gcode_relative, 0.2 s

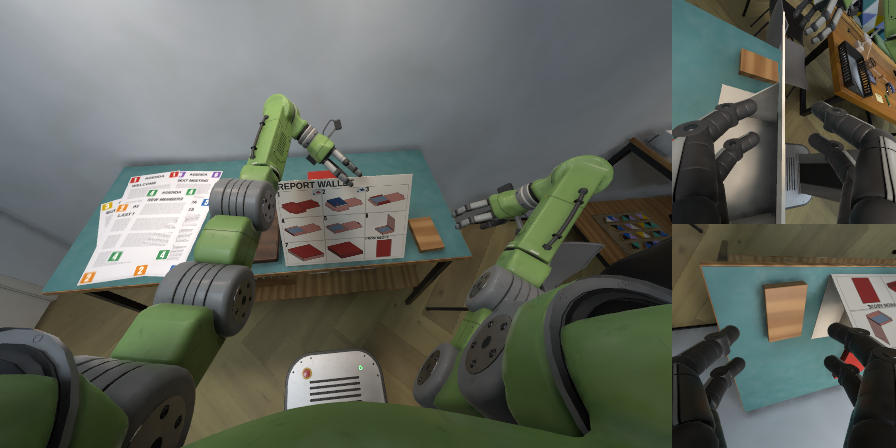R 463 -447 185, 26 31 -91, -10 95 30, 84, tips 18 -50 147, 18 50 147, -18 50 147, -18 -50 147. L 599 -99 270, -38 -73 -57, -84 2 54, 51, tips 18 34 147, 18 -33 146, -18 -33 146, -18 34 146. Base. Head -5 55. Camera 106 -8 733, 57 -5 -82, -9 -100 0

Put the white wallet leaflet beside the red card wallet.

T1 G91 G1 X0.0 Y0.0 Z0.0 A0.0 B0.0 C0.0 S84.1
T2 G91 G1 X12.6 Y11.6 Z20.7 A-0.1 B-0.4 C0.0 S51.7
